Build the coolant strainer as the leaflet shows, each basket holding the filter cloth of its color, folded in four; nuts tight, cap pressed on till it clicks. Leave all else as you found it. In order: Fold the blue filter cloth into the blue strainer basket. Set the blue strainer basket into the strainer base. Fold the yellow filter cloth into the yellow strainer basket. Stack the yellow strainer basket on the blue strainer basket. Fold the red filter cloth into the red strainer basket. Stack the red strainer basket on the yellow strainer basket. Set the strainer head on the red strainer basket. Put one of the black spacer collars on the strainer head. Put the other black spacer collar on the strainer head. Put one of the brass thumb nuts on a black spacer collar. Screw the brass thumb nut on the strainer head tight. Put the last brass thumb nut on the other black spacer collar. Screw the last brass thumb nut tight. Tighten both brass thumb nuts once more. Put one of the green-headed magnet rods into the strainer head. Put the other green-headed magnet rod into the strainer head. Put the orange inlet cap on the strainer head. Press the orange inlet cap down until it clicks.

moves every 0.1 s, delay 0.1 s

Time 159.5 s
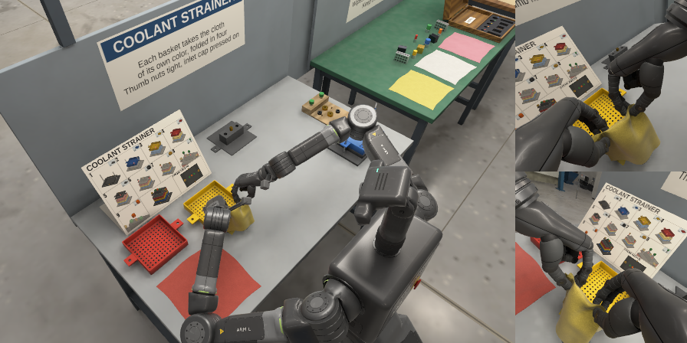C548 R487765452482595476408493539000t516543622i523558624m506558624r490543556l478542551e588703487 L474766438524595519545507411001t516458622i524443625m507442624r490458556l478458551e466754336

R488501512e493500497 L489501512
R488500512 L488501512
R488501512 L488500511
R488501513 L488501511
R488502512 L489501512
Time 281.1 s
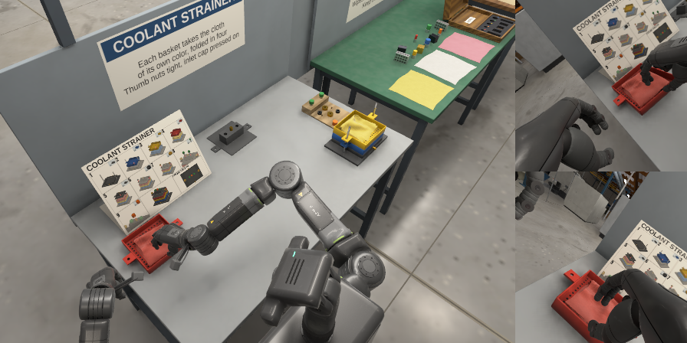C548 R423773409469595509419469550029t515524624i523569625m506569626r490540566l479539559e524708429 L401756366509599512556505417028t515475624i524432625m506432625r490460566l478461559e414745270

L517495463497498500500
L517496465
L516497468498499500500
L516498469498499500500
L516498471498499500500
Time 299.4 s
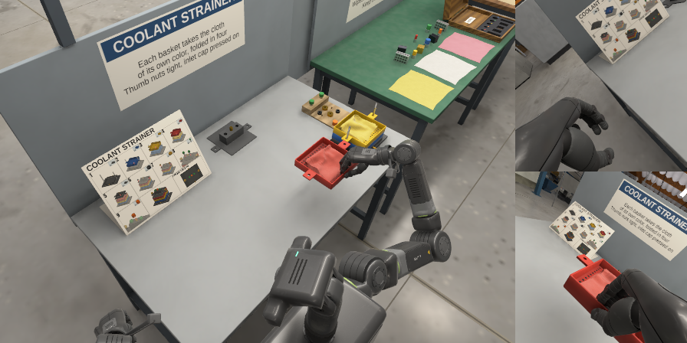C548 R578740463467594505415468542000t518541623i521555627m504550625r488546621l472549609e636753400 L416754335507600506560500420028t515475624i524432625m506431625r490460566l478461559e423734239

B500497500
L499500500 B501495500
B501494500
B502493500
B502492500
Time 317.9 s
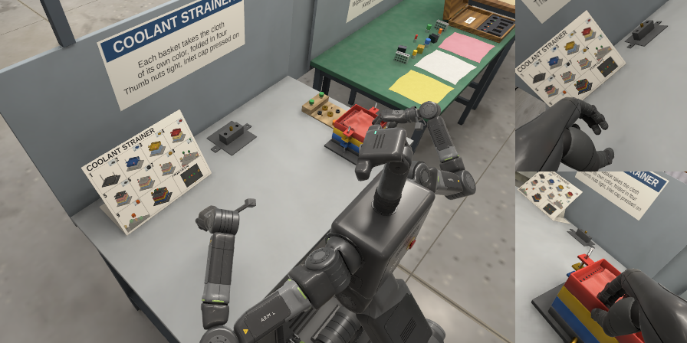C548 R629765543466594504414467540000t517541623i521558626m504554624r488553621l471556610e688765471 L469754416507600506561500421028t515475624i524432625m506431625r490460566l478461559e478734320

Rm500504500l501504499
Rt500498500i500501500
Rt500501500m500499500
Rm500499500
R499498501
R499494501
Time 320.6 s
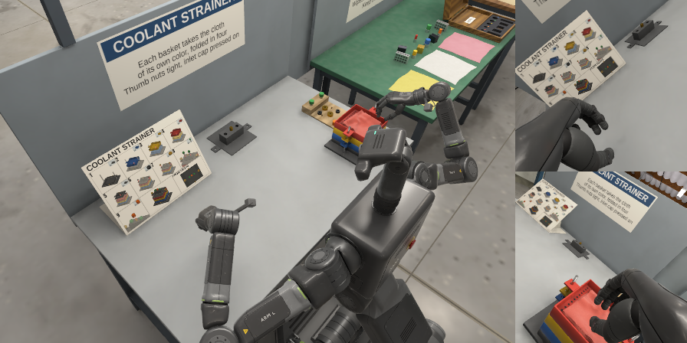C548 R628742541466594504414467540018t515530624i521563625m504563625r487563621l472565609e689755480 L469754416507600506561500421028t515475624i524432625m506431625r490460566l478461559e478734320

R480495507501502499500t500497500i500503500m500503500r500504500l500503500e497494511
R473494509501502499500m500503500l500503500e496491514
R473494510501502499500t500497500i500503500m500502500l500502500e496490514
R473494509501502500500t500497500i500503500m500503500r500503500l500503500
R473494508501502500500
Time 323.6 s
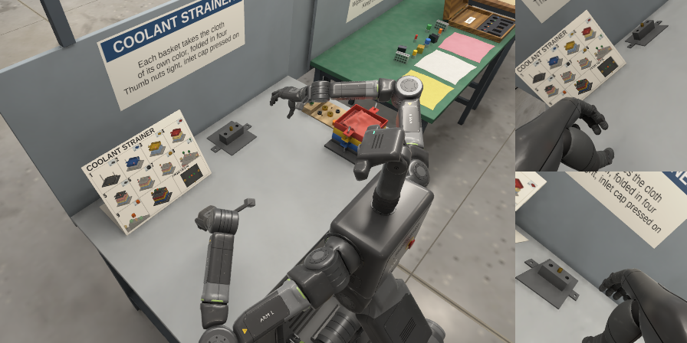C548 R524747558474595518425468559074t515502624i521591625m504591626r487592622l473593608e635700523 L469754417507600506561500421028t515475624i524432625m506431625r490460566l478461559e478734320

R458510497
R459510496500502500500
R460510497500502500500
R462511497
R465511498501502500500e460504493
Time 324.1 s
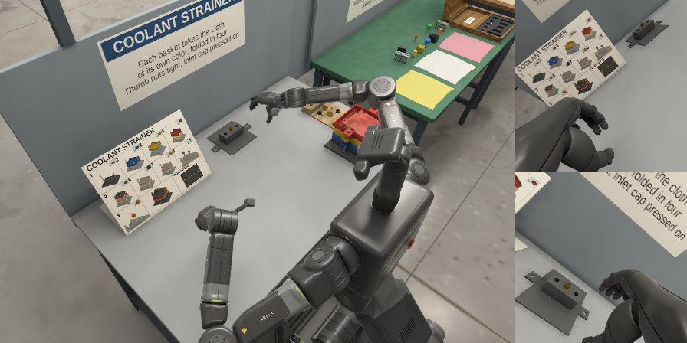C548 R503753557475595519427469561075t515502624i521591625m504591626r487592622l473593608e612700523 L469754416507600506561500421028t515475624i524432625m506431625r490460566l478461559e478734320

R468512499
R470512500501502500500
R472513501500502500500
R474513502500502500500
R477513504
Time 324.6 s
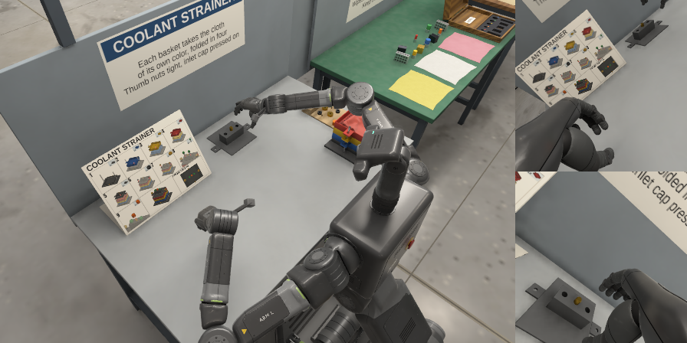C548 R487759557477595520428469563075t515502624i521591625m504591626r487592622l473593608e594704520 L469754416507600506561500421028t515475624i524432625m506431625r490460566l478461559e478734320

R479512505500501500500
R481513506
R483514507
R485517508
R486519508
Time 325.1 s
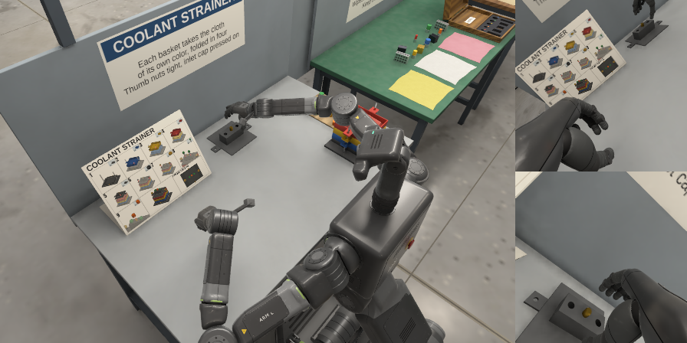C548 R476767560477595520429470564075t515502624i521591625m504591626r487592622l473593608e581711515 L469754416507600506561500421028t515475624i524432625m506431625r490460566l478461559e478734320

R487520508
R488519508
R493513505501501500500
R498505502
hold
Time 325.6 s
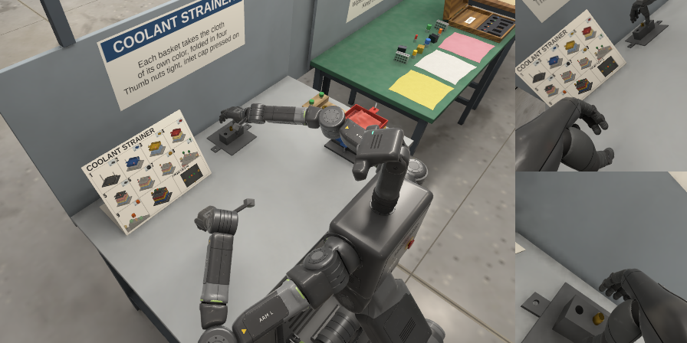C548 R470776563478595520429470564075t515502624i521591625m504591626r487592622l473593608e571722509 L468755416507600506561500421028t515475624i524432625m506431625r490460566l478461559e478734320

hold
hold
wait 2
R503498500
R504498500
hold
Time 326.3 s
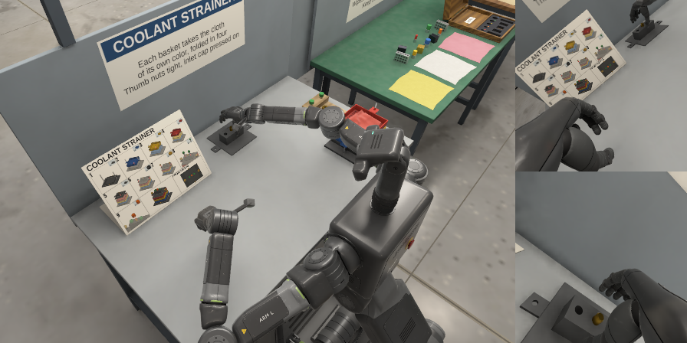C548 R470775563478595521429469564075t515502624i521591625m504591626r487592622l473593608e571722509 L469754416507600506561500421028t515475624i524432625m506431625r490460566l478461559e478734320

hold
hold
R502502500t500501500
R502505500r500498500l500499500
R502508501t501507500i500497500m500498499
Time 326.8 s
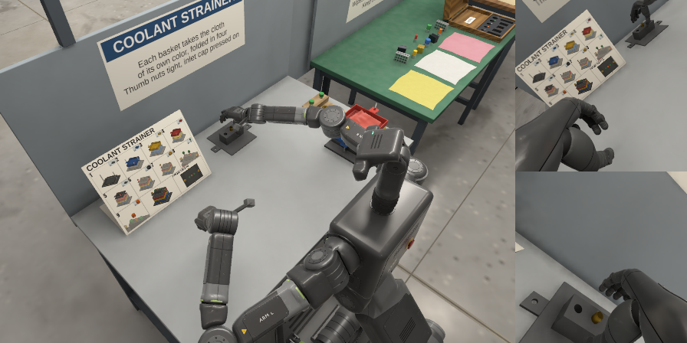C548 R471776563478595521429469564074t515502624i521591625m504591626r487592622l473593608e571722510 L469754416507600506561500421028t515475624i524432625m506431625r490460566l478461559e478734320

R502508502t500503500i500498500m500498500l500498501e496504497
R502509502t500507500i500496500r500498500
R502509501t501516499i500491500m500495500r500497500l499501500
R501511500t500503500i500499500m500499500r500498500
R501511500t500507500i500496500m500496500r500498500l500498500
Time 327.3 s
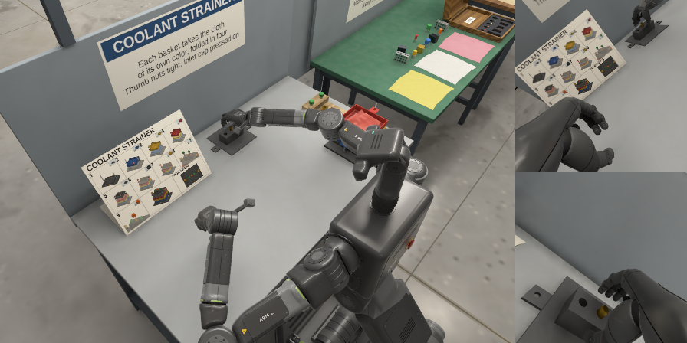C548 R471781564478595521430469564057t515514624i521584625m504587625r487588622l472590609e570724509 L469754416507600506561500421028t515475624i524432625m506431625r490460566l478461559e478734320

R501511500t499492500i500502500m500499500l500499500
R501509500t500495500m500498500r500498500l500498500
R501508500i500501500
R502506500
R502503500
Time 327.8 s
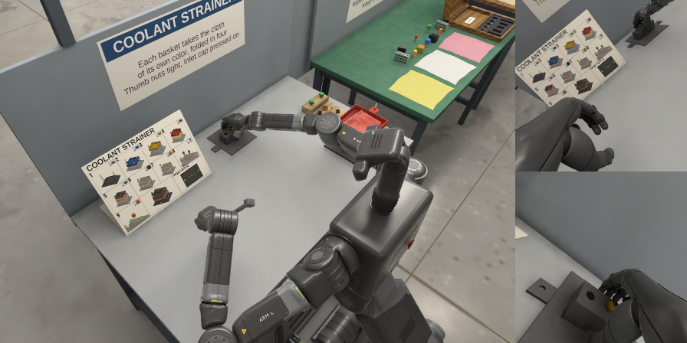C548 R471786564478595521430470564061t515509624i521585626m504585625r487586622l472587609e569728508 L469754416507600506561500421028t515475624i524432625m506431625r490460566l478461559e478734320

hold
R501499500
Rt500503500i500498500m500497500r500497500l500497500
Rt500505500i500495500m500495500r500495500l500495500
Rt500505500m500495500r500495500l500495500
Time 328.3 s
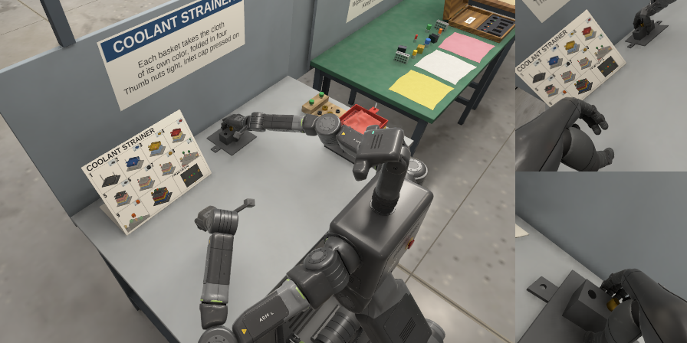C548 R471787564478595521430469564059t515510624i521584626m504584625r487585622l473586609e569729507 L469754416507600506561500421028t515475624i524432625m506431625r490460566l478461559e478734320

Rt500505500i500495500m500495500r500495500l500495500
Rt500504500i500495500m500495500r500495500l500495500
Rt500504500i500495500m500495500r500495500l500499500
R502499500t500499500i500495500m500495500r500495500l500501500
Rt499500500i500499500m500499500r500499500l500499500
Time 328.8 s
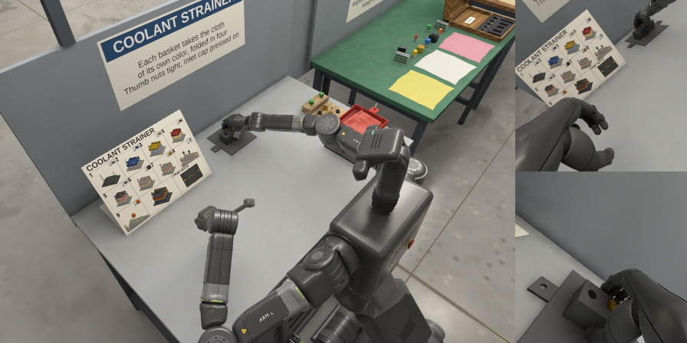C548 R471787564478595521429469564048t515514624i521577626m504577625r487578622l472581609e569729507 L469754416507600506561500421028t515475624i524432625m506431625r490460566l478461559e478734320

Rt501522496i500489498m500495498r500497500
Rt504544486i499479495m501490497r500495499l500497500
Rt506557474i499471490m501485495r501492498l500496500
Rt506555475i499470490
Rt506555474i499468489m500482494r501492498l500495500
Rt505554474
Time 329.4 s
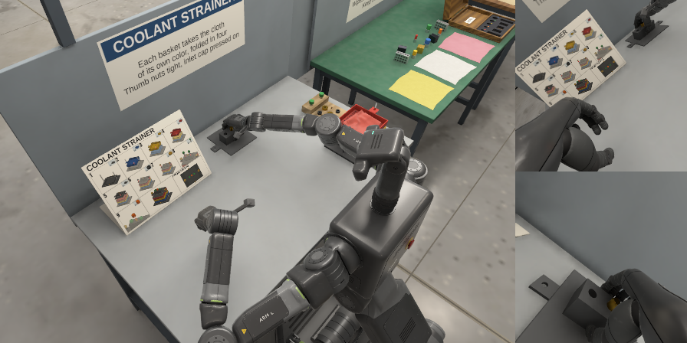C548 R471787564478595520429470564043t516517624i521576625m504576625r487576621l472579609e569729507 L469754416507600506561500421028t515475624i524432625m506431625r490460566l478461559e478734320

Ri500467489l501495500
Rm501482495
hold
hold
hold
hold
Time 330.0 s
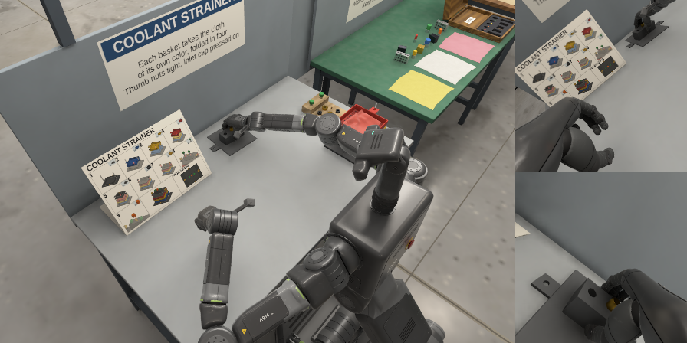C548 R471787564478596520429471564043t518517624i521576625m503575625r488575621l472577609e569729507 L469754416507600506561500421028t515475624i524432625m506431625r490460566l478461559e478734320

R500499502t502554474r500493499l501496500
hold
hold
hold
R501495500
R501491500t501555474r501493499
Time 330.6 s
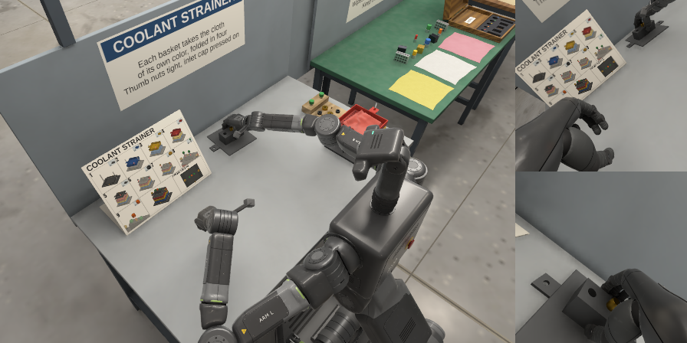C548 R471787564479596520429471564043t518517624i520576625m503575625r487575621l472577609e568730507 L469754416507600506561500421028t515475624i524432625m506431625r490460566l478461559e478734320

R501488501
R501486501
R502483500
R502482499
R504481499
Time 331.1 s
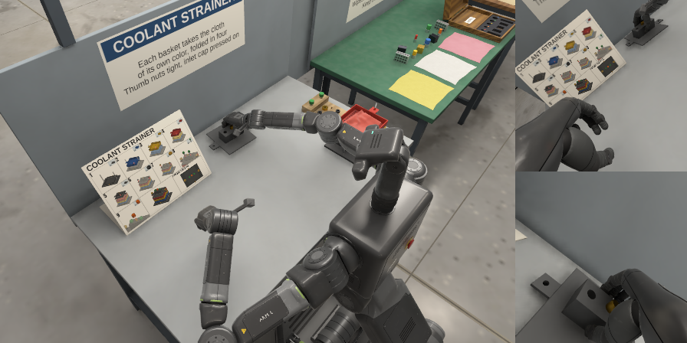C548 R471783564478595521429470564042t517517624i521575625m503574625r488574621l473576609e570727508 L468754417507600506561500421028t515475624i524432625m506431625r490460566l478461559e478734320

R505481498t501555473r500493499l501497500
R506482498
R507483498e507486505
R507484498e506485504
R508484498
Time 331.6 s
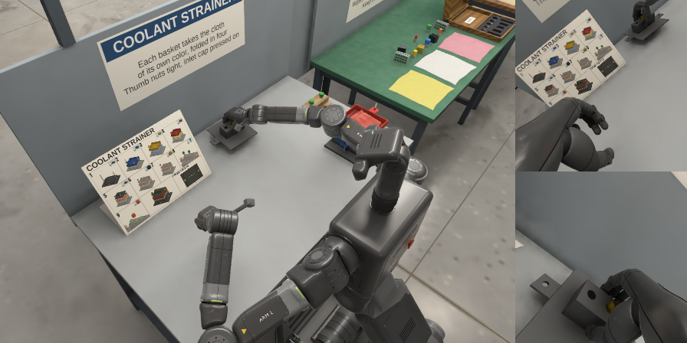C548 R472776564478595521430469564042t516517624i521575625m503574625r487574622l473576609e573721511 L469754416507600506561500421028t515475624i524432625m506431625r490460566l478461559e478734320

R508486498
R508486498
R507488498
R507489498
R505492498
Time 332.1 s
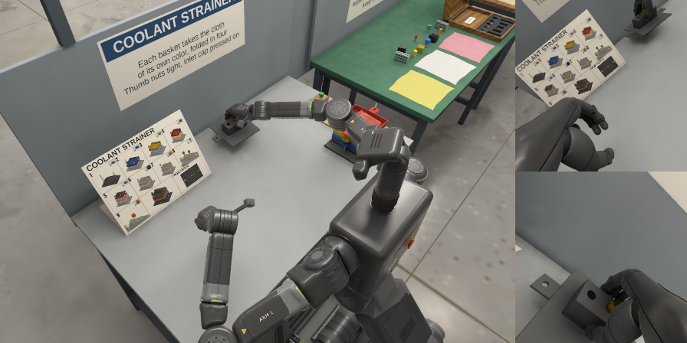C548 R475771563478595521430469564042t516517624i521574625m503574625r487574622l473576609e577715513 L469754416507600506561500421028t515475624i524432625m506431625r490460566l478461559e478734320

hold
hold
hold
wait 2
R503497498
hold
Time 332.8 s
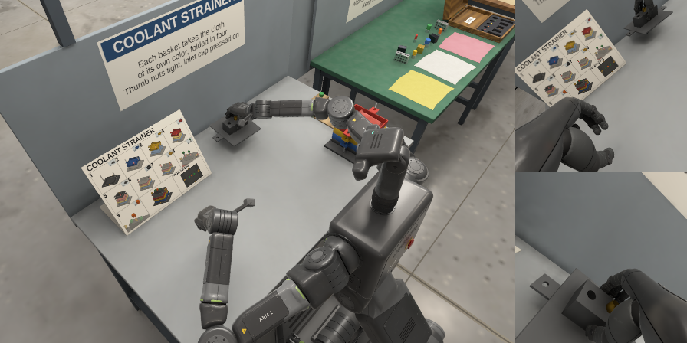C548 R476770563478595521430469564042t516517624i521574625m503574625r487574622l473576609e578714514 L469754416507600506561500421028t515475624i524432625m506431625r490460566l478461559e478734320

Rt501555474i500469490m502484495r501492498
hold
hold
R508490499
R514483498
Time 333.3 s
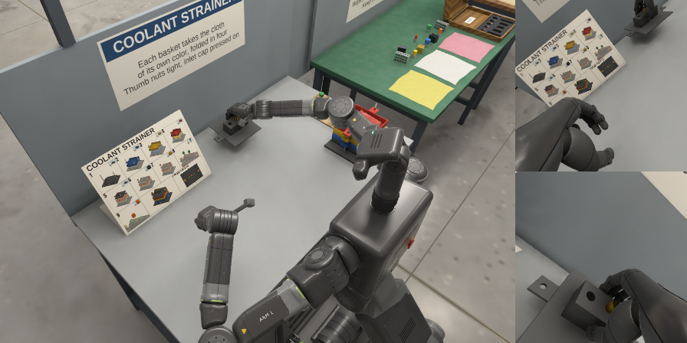C548 R476770563478595521430469564042t515516624i523573625m505574625r488574622l473576609e579714514 L469754416507600506561500421028t515475624i524432625m506431625r490460566l478461559e478734320

R518478498500500499500t503556473i497472490r500493498l499497500
R519479497
R519480498499499499500
R519480498
R520480498499499499500e517485505
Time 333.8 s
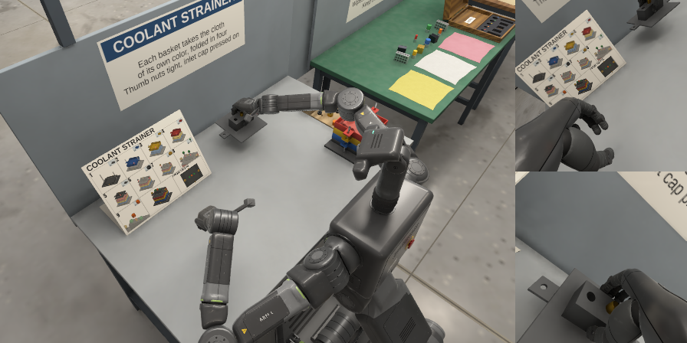C548 R484762562478596520429470564042t514516624i521574625m505574625r488575621l473577609e587708518 L469754416507600506561500421028t515475624i524432625m506431625r490460566l478461559e478734320

R521480498e519483504
R522481498499500499500
R523483498499500499500
R524483498
R526484498499499499500t505556473i500471490r500493499l500496500
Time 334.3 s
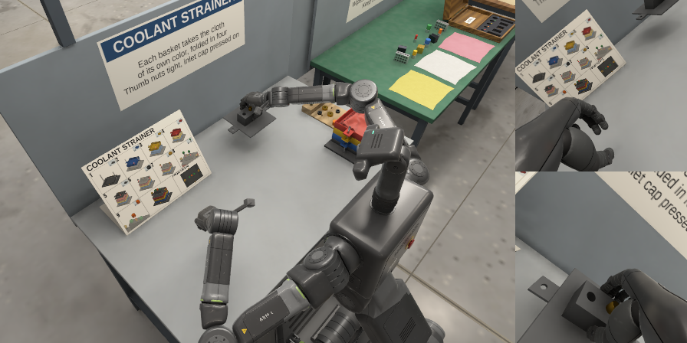C548 R493754561480596519428472564042t514516624i521574625m505574625r488575621l473577609e597701520 L469754416507600506561500421028t515475624i524432625m506431625r490460566l478461559e478734320

R528485499
R529485499
R530485499500499499500
R532485499
R534485500499499499500
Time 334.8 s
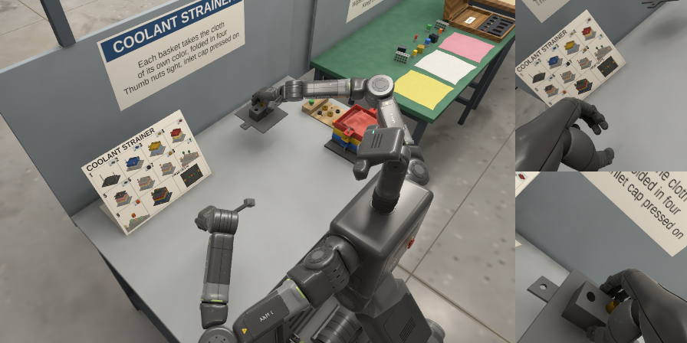C548 R506748561480596518427474563042t514516624i522573625m505574625r488575622l473577609e611697523 L469754417507600506561500421028t515475624i524432625m506431625r490460566l478461559e478734320

R535486500t506556473e532495500
R536486500499499499500e531495499
R537487500499499498500
R538486500
R539488500
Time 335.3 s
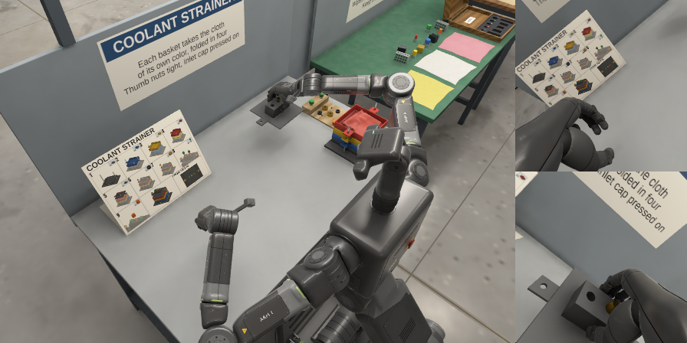C548 R523742561482597516426476563042t515516624i522573625m505574625r488574622l473576609e628696523 L469754417507600506561500421028t515475624i524432625m506431625r490460566l478461559e478734320

R539489500499499499500
R539490500
R539492500
R539493500500500499500
R539494499t506556473m499485495e532510491
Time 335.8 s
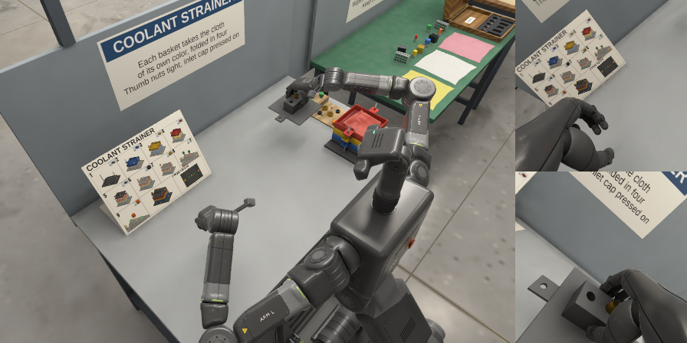C548 R542739561483597515425477562042t515516624i522573625m505574625r488574622l473576609e646700521 L469754417507600506561500421028t515475624i524432625m506431625r490460566l478461559e478734320

R538494499
R538495499
R537496499
R536495499
R536496499
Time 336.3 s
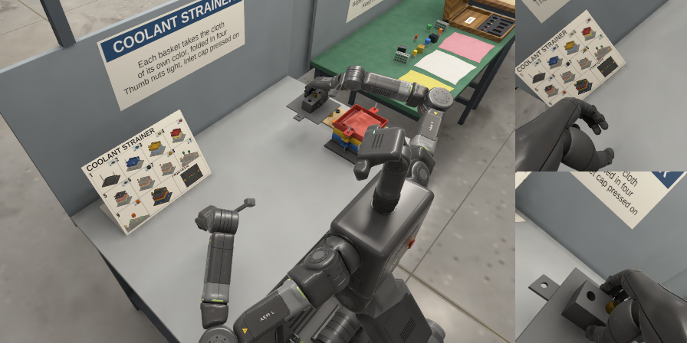C548 R561737561483597515425478562042t515516624i522574625m504574625r488574622l473576609e662708516 L469754417507600506561500421028t515475624i524432625m506431625r490460566l478461559e478734320

R535496500
R534496499
R532496499
R531496498
R530497498
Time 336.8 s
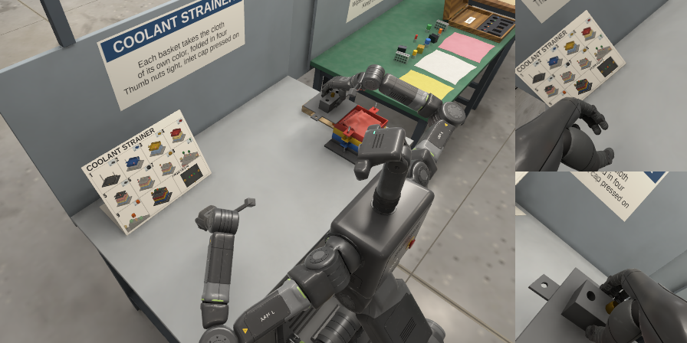C548 R577737561483597515425478562042t515516624i522574625m504574625r488574622l473576609e673719510 L469754417507600506561500421028t515475624i524432625m506431625r490460566l478461559e478734320

R529497497
R528497497
R527497497
R526497497
R524498496e507519490
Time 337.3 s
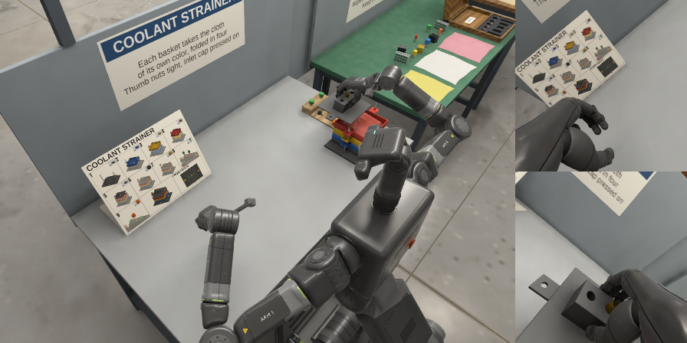C548 R593737560483597515425478562042t515516624i522574625m504574625r488574622l473576609e680729503 L469754417507600506561500421028t515475624i524432625m506431625r490460566l478461559e478734320

R523500495
R522501495
R522502495
R521503495
R521503495
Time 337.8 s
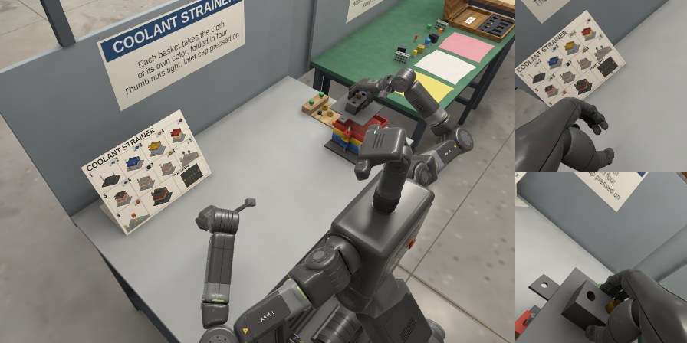C548 R605738559483597515425478562042t515516624i522574625m504574625r488574622l473576609e684738498 L469754417507600506561500421028t515475624i524432625m506431625r490460566l478461559e478734320

R519503495
R512503497
R504502498e499508498
R500502499e498506500
R499502499e500503499
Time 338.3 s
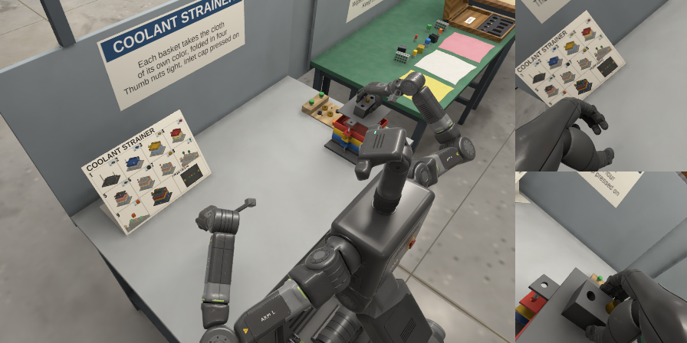C548 R613741557483597515425478562042t515516624i522574625m504574625r488574622l473576609e686744493 L469754417507600506561500421028t515475624i524432625m506431625r490460566l478461559e478734320

R499502499
R499501499
Rt506556472r500493499l501497500
hold
hold
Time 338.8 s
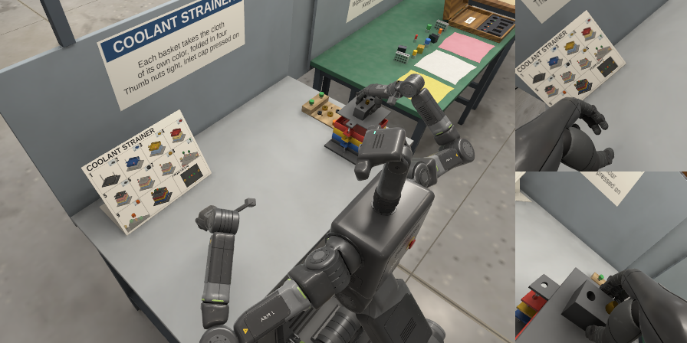C548 R613743557483598514425478562042t516516624i522574625m504574625r488574622l473576609e686745492 L469754417507600506561500421028t515475624i524432625m506431625r490460566l478461559e478734320

hold
hold
R498497499
R497497499
hold
R498497499
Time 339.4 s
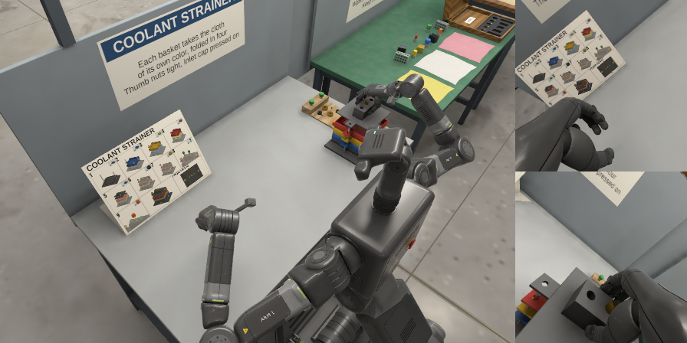C548 R613743557483598514425478562042t517517624i522574625m504574625r487573622l473575609e686745492 L469754417507600506561500421028t515475624i524432625m506431625r490460566l478461559e478734320

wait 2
R499498499499500499500
R499499500
R498500500
R498500500500500499500
R498500499500500498500
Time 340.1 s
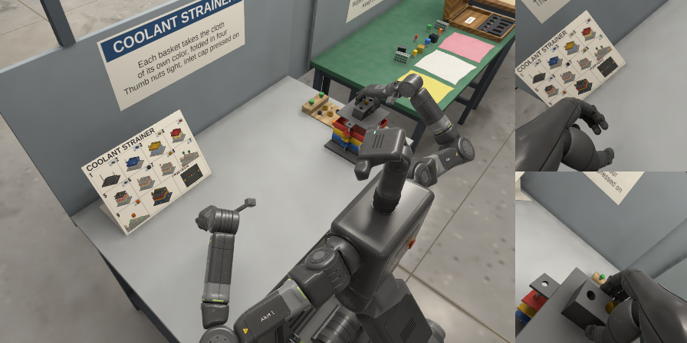C548 R612744557484598513425479562042t517517624i522574625m504574625r487573622l473575609e686744493 L469754417507600506561500421028t515475624i524432625m506431625r490460566l478461559e478734320

R499500499499500498500
R499500499
R499499500499500499500
hold
hold
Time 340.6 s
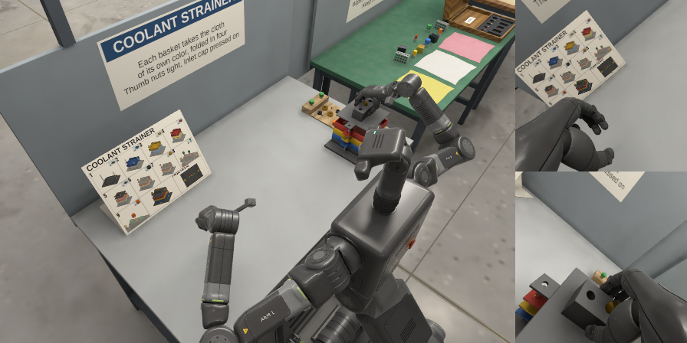C548 R612745557486598512424482563042t517517624i522574625m504574625r487573622l473575609e686744493 L469754417507600506561500421028t515475624i524432625m506431625r490460566l478461559e478734320

hold
R499498499t504556473i498470490r501492498l500498500
hold
R499497499
R500496500
hold
R500496499
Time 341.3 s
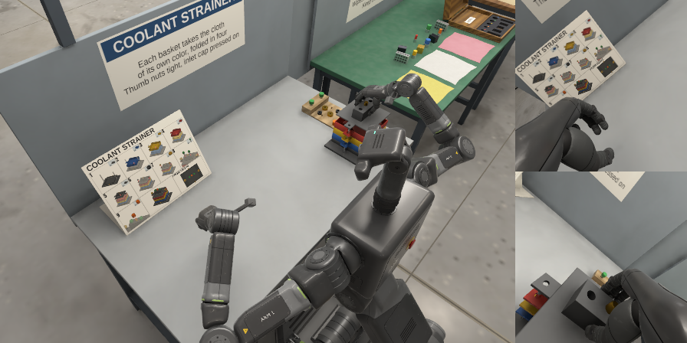C548 R613745557486598512424482563042t516517624i520574625m503573625r488573621l473575609e686743493 L469754417507600506561500421028t515475624i524432625m506431625r490460566l478461559e478734320

R500497499
R500499499
R499500499
R499500499
R499500499
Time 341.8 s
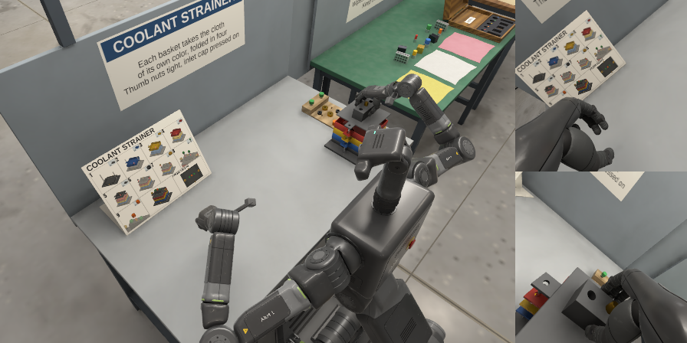C548 R613746557486598512424482563042t516517624i520574625m503573625r488573621l473575609e686744493 L469754417507600506561500421028t515475624i524432625m506431625r490460566l478461559e478734320

R499500499t503556473r500493499l500498500
R499501499
R499501499
R499501500
R498500500
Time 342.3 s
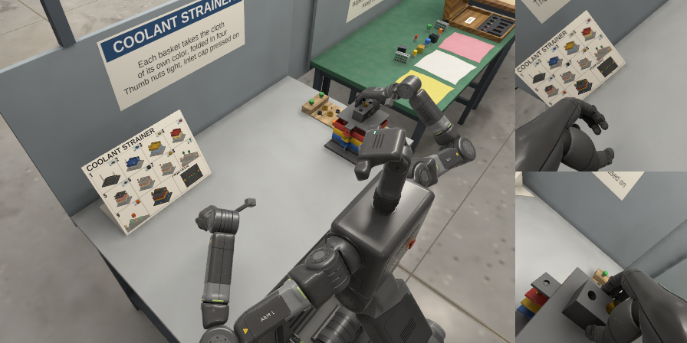C548 R613747557486598512424482563042t516517624i520574625m503573625r487573622l472575609e686744492 L469754417507600506561500421028t515475624i524432625m506431625r490460566l478461559e478734320

hold
R499499499
hold
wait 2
R499499499
R499500499
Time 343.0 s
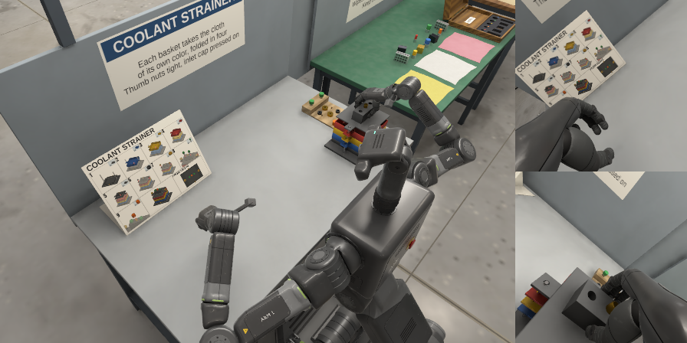C548 R613748557486598512424482562042t516517624i520574625m503574625r487573622l472575609e686745492 L469754417507600506561500421028t515475624i524432625m506431625r490460566l478461559e478734320

R499502499501500499500
R499502500t502556473m502485496r501492498l500497500
R499503500
R499503499e499505499
R499503499
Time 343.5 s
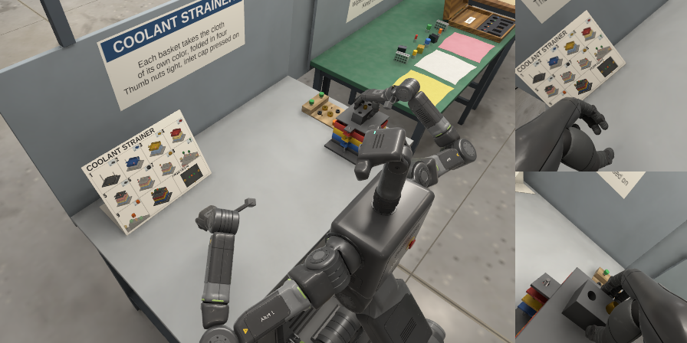C548 R613750557487598512424482562042t515517624i520574625m504574625r487573622l472575609e687745491 L469754417507600506561500421028t515475624i524432625m506431625r490460566l478461559e478734320

R499503499500500499500
R498503499
R498503499
R499502499
R499501499
